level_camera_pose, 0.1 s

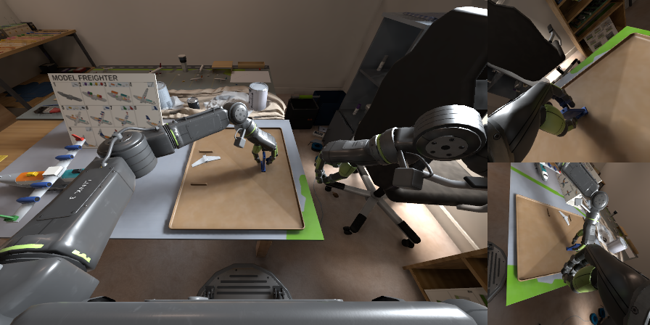R 213 353 246, 0 100 -1, -77 1 64, 0, tips 16 44 122, 24 54 125, 4 49 125, -10 41 61, -22 40 55. L 76 474 418, 0 100 0, -100 0 2, 19, tips 15 -30 124, 24 -64 126, 7 -64 125, -10 -40 66, -21 -39 60. Base. Head 0 49. Camera 531, 0 76 65, 100 0 0
R553588312500600499423501564000t500500500i500500500m500500500r500500500l500500500 L519618355500600500400500502019t500500500i500500500m500500500r500500500l500500500 B500500500 E500500

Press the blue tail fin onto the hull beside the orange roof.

Rt499501501i500499500m500501501l501500499 L519620354500600500400500502019l500500501
